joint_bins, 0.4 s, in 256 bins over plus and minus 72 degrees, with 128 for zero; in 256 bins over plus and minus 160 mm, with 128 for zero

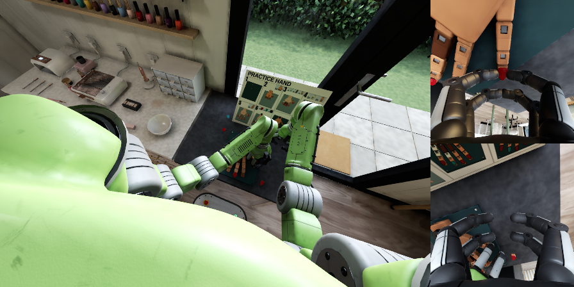R joints -4 -9 70 43 133 130 -116, 524 -166 89, 0 0 -100, -29 -96 0, 25, tips 19 -21 131, 18 20 131, -18 20 131, -18 -20 131. L joints -33 3 34 66 147 136 -62, 400 -94 33, -23 -20 -95, 67 -74 -1, 10, tips 18 13 131, 18 -13 131, -18 -5 130, -18 5 130. Torso joints 695. Base. Camera 91 23 761, 41 17 -90, 38 -93 0

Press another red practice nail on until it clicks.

128 128 128 128 128 128 128 50 128 128 128 128 128 128 128 128 128 128 128 128 128 128 128 128 128 127 128 0 128 128 128 128 128 128 128 128 128 128 128 128 128 128 128 128
